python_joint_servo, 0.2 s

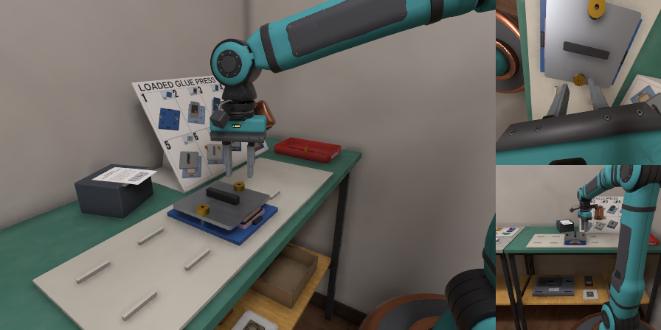R joints -7 -5 113 0 72 81, 585 66 86, 0 0 -100, 96 28 0, 36. Camera 321 574 321, 40 -84 -36, -90 -43 -1
arm.servo_j([-0.125, -0.095, 1.976, 0.000, 1.253, 1.410])
arm.gripper.move(0.036)

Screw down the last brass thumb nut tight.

arm.servo_j([-0.128, -0.129, 1.909, 0.001, 1.356, 1.412])
